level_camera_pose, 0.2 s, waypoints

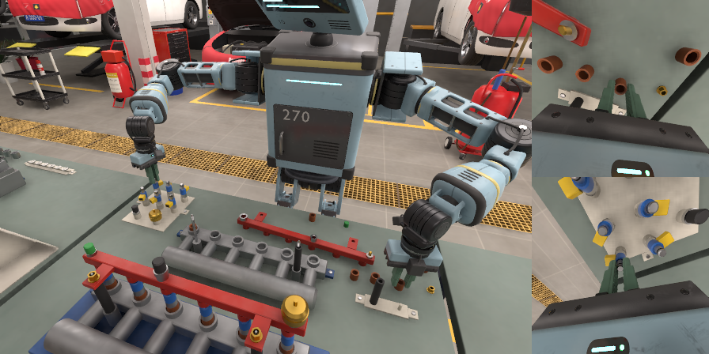R -416 561 866, 0 100 0, -48 0 -88, 11. L 349 609 457, -1 100 0, 99 1 -16, 20. Base. Camera 1486, 0 54 84, 100 0 0
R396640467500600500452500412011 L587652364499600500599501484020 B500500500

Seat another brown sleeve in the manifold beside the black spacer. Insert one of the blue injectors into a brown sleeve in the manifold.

R396639467500600499453499412000 L587651364501600500599499484000
